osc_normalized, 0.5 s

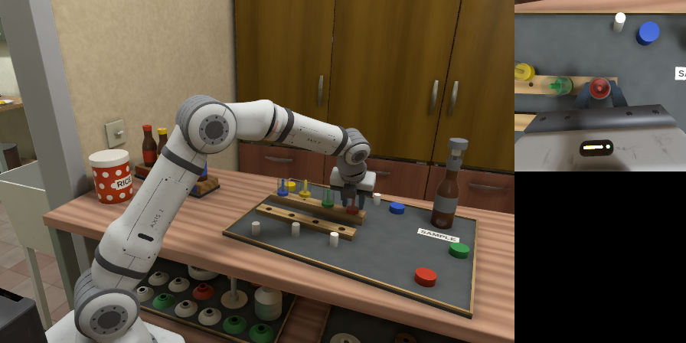R 602 -391 1192, 45 -2 -89, -3 -100 1, 35. Base. Camera -334 -500 1662, 85 37 -38, 39 -92 -1

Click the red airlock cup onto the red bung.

[0.028, 0.056, 0.443, 0.003, 0.001, 0.014, 0.55, 0.000, 0.000, 0.000]
